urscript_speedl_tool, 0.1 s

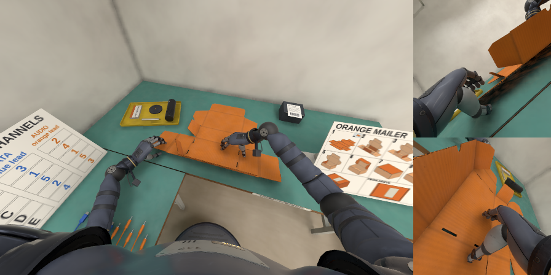R 136 601 383, -2 100 1, -92 -2 39, 96, tips 15 -12 123, 21 104 125, 3 106 126, -12 107 122, -28 104 102. L -232 591 397, 48 64 59, -41 77 -50, 53, tips 15 -12 124, 21 -81 125, 4 -81 126, -12 -82 122, -28 -83 109. Base. Head 5 52. Camera 631, 0 78 62, 100 0 0

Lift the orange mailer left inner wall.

speedl(in_tool([-0.002, 0.001, 0.010, 0.00, 0.00, 0.00]), a=5) # right
rq_move(0) # right
set_thumb([0.000, 0.000, 0.000]) # right
set_index([0.000, 0.000, 0.000]) # right
set_middle([0.000, 0.000, 0.000]) # right
set_ring([0.000, 0.000, 0.000]) # right
set_little([0.000, 0.000, 0.000]) # right
speedl(in_tool([-0.033, -0.058, 0.072, 0.00, 0.00, 0.00]), a=5) # left
rq_move(112) # left
set_thumb([0.000, 0.000, 0.000]) # left
set_index([0.000, 0.000, 0.000]) # left
set_middle([0.000, 0.000, 0.000]) # left
set_ring([0.000, 0.000, 0.000]) # left
set_little([0.000, 0.000, 0.000]) # left
set_base([0.000, 0.000, 0.00])
set_head([0.00, 0.00])
